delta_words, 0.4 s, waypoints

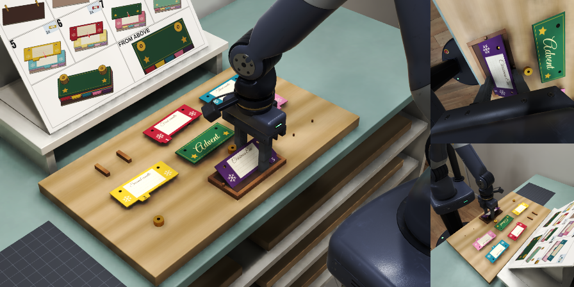R 53 793 912, -1 100 1, -70 -1 71, 44. Camera 843, -1 64 77, 100 2 0

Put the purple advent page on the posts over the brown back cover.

R right 0 open 10
